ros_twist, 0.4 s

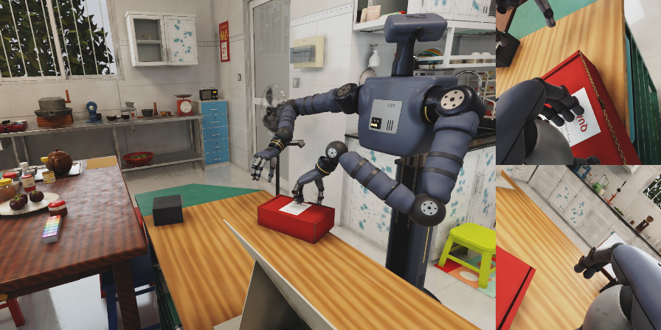R 494 -238 892, 35 14 -93, 86 35 37, 77, tips 15 0 124, 23 93 126, 7 93 125, -10 40 66, -21 39 59. L 391 -67 838, -2 5 -100, -49 87 6, 53, tips 15 -13 125, 21 -81 125, 4 -81 125, -12 -81 122, -27 -83 109. Base. Camera 1054 769 1299, -42 -86 -29, -89 45 -3

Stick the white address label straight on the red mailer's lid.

right_twist: {linear: {x: 0.000, y: 0.000, z: 0.000}, angular: {x: 0.00, y: 0.00, z: 0.00}}
right_gripper: {position: 0.078}
right_thumb: {thumb_x: 0.000, thumb_y: 0.000, thumb_z: 0.000}
right_index: {index_x: 0.000, index_y: 0.000, index_z: 0.000}
right_middle: {middle_x: 0.000, middle_y: 0.000, middle_z: 0.000}
right_ring: {ring_x: 0.000, ring_y: 0.000, ring_z: 0.000}
right_little: {little_x: 0.000, little_y: 0.000, little_z: 0.000}
left_twist: {linear: {x: -0.152, y: 0.029, z: 0.033}, angular: {x: 0.06, y: -0.08, z: 0.00}}
left_gripper: {position: 0.052}
left_thumb: {thumb_x: 0.000, thumb_y: 0.000, thumb_z: 0.000}
left_index: {index_x: 0.000, index_y: 0.000, index_z: 0.000}
left_middle: {middle_x: 0.000, middle_y: 0.000, middle_z: 0.000}
left_ring: {ring_x: 0.000, ring_y: 0.000, ring_z: 0.000}
left_little: {little_x: 0.000, little_y: 0.000, little_z: 0.000}
cmd_vel: {linear: {x: 0.000, y: 0.000}, angular: {z: 0.000}}
